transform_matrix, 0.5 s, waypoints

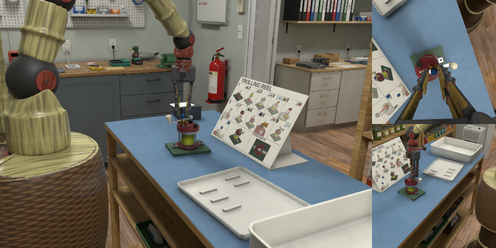R 613 191 171, 0 0 -100, -86 52 0, 25. Camera -143 -969 553, 53 79 -30, 84 -55 2
matrix: -0.516 -0.856 -0.002 0.613 -0.856 0.516 -0.001 0.191 0.002 0.001 -1.000 0.171; gripper: 0.025

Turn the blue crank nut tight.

matrix: 0.522 -0.853 0.005 0.614 -0.853 -0.522 0.001 0.191 0.002 -0.004 -1.000 0.171
